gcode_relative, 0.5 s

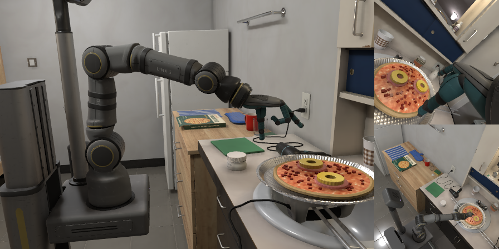R 517 -204 286, 38 -8 -92, 83 -41 38, 59, tips 12 -10 103, 13 87 104, 5 36 62. Base. Camera 214 -921 493, 10 97 -24, 99 -11 -3

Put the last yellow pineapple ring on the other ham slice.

G91 G1 X-7.3 Y-3.5 Z4.3 A-2.0 B-0.3 C1.7 S59.2
